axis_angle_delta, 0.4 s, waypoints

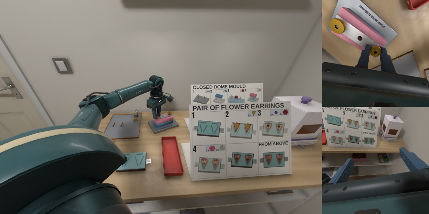R 299 -342 1127, 77 54 -34, 63 -67 38, 110. L 485 474 885, -1 0 -100, -100 -6 1, 25. Base. Head 44 31. Camera 94 62 1285, 62 60 -51, 70 -72 0

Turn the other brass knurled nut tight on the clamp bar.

right position: 0.0 0.0 0.0
left position: 0.1 0.1 0.0; rotation: -0.01 -0.01 -1.00 55.0; gripper: 1.5
base: 0.0 0.0 0.0
head: -0.1 0.0
